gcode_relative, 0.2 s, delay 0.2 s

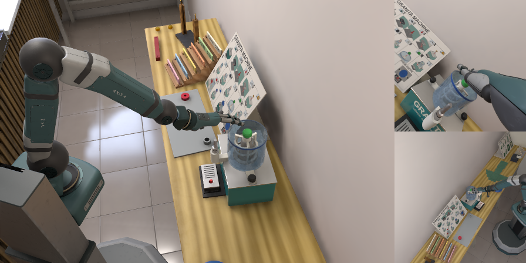R 365 -418 1072, 13 -19 -97, 55 -81 23, 29, tips 64 97 79, 26 137 103, 5 146 110. Base. Camera -386 -654 1954, 63 25 -74, 31 -95 -6

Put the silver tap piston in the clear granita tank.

G91 G1 X0.0 Y0.0 Z0.0 A0.0 B0.0 C0.0 S0.0
M100 (thumb) -10.2 -26.7 11.9
M100 (index) -6.4 -62.7 19.0
M100 (middle) 0.5 -86.0 1.6
